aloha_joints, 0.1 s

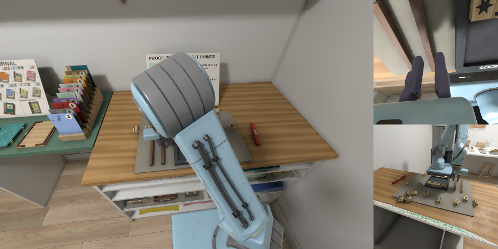R joints -55 29 -32 116 11 48 172, 441 222 69, 0 0 -100, 6 -100 -1, 19. Torso joints 432. Camera 20 175 621, 68 -8 -72, -12 -99 0
[-0.953, 0.507, -0.559, 2.027, 0.192, 0.837, 3.003, 0.26, 0.432]

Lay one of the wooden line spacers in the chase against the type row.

[-1.007, 0.548, -0.614, 2.038, 0.278, 0.815, 3.002, 0.26, 0.433]
